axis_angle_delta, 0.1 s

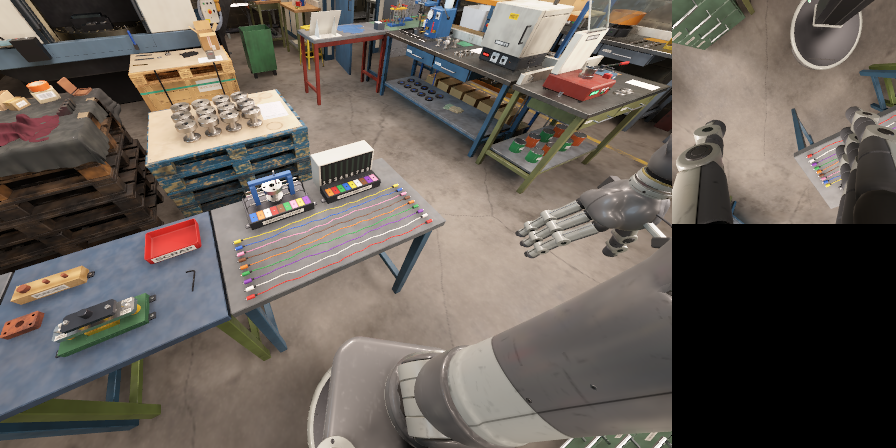R 393 -334 391, 0 0 -100, 0 100 0, 152, tips 0 -92 176, 30 90 178, 0 90 178, -30 90 178. Base. Camera 15 167 841, 63 9 -77, 14 -99 0

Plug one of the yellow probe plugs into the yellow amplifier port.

position: 0.1 0.0 0.0; rotation: 0.61 0.77 0.16 0.1; ring: 0.0 0.0 0.0
base: 5.3 -0.3 -6.3
